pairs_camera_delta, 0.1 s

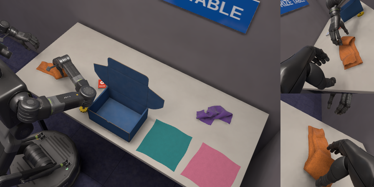R -555 -161 1890, -9 53 84, -58 -72 39, 92, tips 15 -7 124, 21 101 125, 4 100 125, -13 101 122, -28 100 105. L -746 -313 1915, 30 61 73, -94 5 34, 50, tips 15 -14 125, 21 -79 125, 4 -80 125, -12 -80 122, -27 -82 109. Base. Camera 2297, 4 -59 -81

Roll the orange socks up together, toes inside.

R: position x=-1 y=+5 z=+7 rotation rx=-0.3 ry=+2.1 rz=+2.8 grip=+2 thumb thumb_x=+0 thumb_y=+0 thumb_z=+0 index index_x=+0 index_y=+1 index_z=+0 middle middle_x=+0 middle_y=+1 middle_z=+0 ring ring_x=+0 ring_y=+0 ring_z=+0 little little_x=+0 little_y=+1 little_z=+0 | L: position x=+0 y=+0 z=+0 grip=+1 thumb thumb_x=+0 thumb_y=+0 thumb_z=+0 index index_x=+0 index_y=+0 index_z=+0 ring ring_x=+0 ring_y=+0 ring_z=+0 little little_x=+0 little_y=+0 little_z=+0 | base forward=+0 left=+0 turn_left=+0.0
